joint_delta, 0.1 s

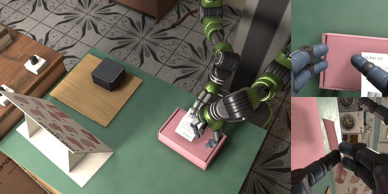R joints -46 -3 109 -22 -81 39, 526 55 954, 95 9 -28, 28 3 96, 0, tips 0 -5 145, 12 7 146, -12 8 147. L joints -2 19 103 36 -101 106, 608 151 985, 22 7 -97, 10 -99 -5, 30, tips 0 24 145, 12 -23 147, -12 -22 146. Torso joints 658. Base. Camera 1076 354 1989, -38 -40 -83, -68 73 -4

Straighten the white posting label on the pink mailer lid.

R500499497500504502501t500506498i500494498m500493497 L491512484491500512501t500500500i500500500m500500500 B500500500
